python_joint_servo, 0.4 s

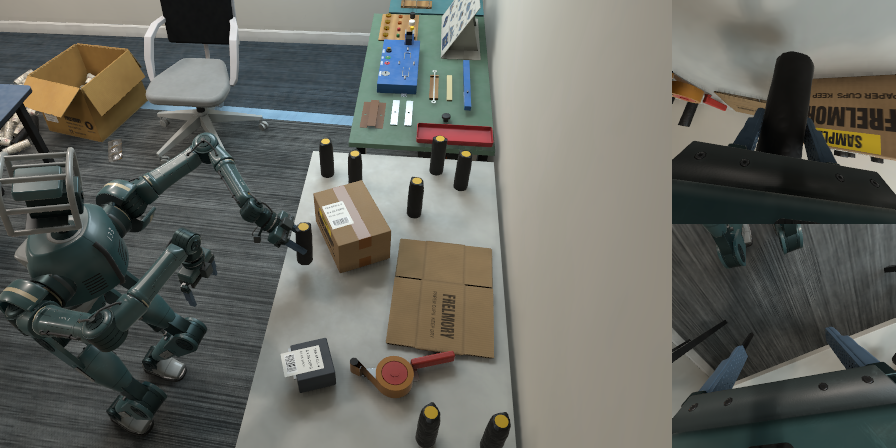R joints 106 4 -85 84 -74 98 -99, 412 57 185, 0 0 -100, 0 100 0, 110. L joints 116 61 -123 103 52 -51 71, 606 357 127, 76 15 -64, -19 98 0, 51. Torso joints 243. Base. Camera 1181 -686 1496, -27 62 -73, 93 36 -4
right.servo_j([1.856, 0.077, -1.483, 1.460, -1.297, 1.707, -1.727])
right.gripper.move(0.110)
left.servo_j([2.023, 1.058, -2.146, 1.797, 0.906, -0.884, 1.245])
left.gripper.move(0.051)
torso.move(0.243)
base.move(0.000, 0.000, 0.000)

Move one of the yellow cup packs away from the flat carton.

right.servo_j([1.855, 0.078, -1.483, 1.462, -1.298, 1.706, -1.726])
left.servo_j([1.905, 1.102, -2.122, 1.830, 0.765, -0.872, 1.338])
left.gripper.move(0.049)
